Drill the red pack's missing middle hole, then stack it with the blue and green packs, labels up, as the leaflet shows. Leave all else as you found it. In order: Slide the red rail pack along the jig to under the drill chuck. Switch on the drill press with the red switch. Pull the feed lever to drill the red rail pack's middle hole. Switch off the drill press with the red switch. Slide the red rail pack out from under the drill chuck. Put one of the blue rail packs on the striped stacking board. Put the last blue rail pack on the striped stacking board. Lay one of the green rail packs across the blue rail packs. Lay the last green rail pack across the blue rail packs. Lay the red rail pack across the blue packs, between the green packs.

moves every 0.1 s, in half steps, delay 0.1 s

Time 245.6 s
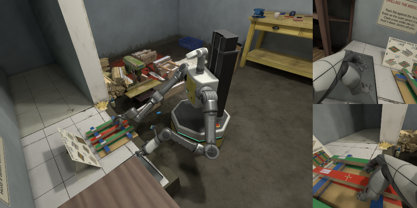C537 R391769526453579460434499575069t512508634i526593636m507593636r489543571e487742594 L456748442434567533545500589050t513483634i525416635m507416636r489456571e581752436

R531436520e491504526
R549434527e499514533
R559436534e504520534
R560436536e505516531
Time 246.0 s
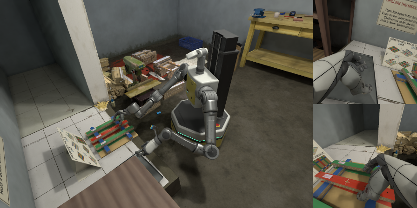C537 R397757529453579460434499575069t512508634i526593636m507593636r489543571e486743599 L456748442434567533545500589050t513483634i525416635m507416636r489456571e581752436

R553446533
R545454525
R533468518
R521480512
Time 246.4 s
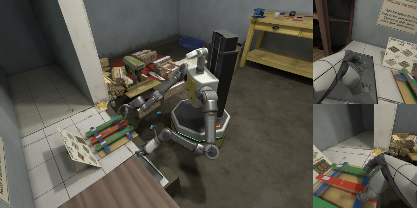C537 R407747535453578460434499575069t512508634i526593636m507593636r489543571e488747605 L456748442434567533545500589050t513483634i525416635m507416636r489456571e581752436

R509490506
hold
hold
hold
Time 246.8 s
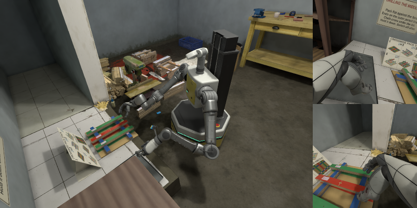C537 R411744537453579460434499575069t512508634i526593636m507593636r489543571e488747605 L456748442434567533545500589050t513483634i525416635m507416636r489456571e581752436

hold
hold
R501498502
hold
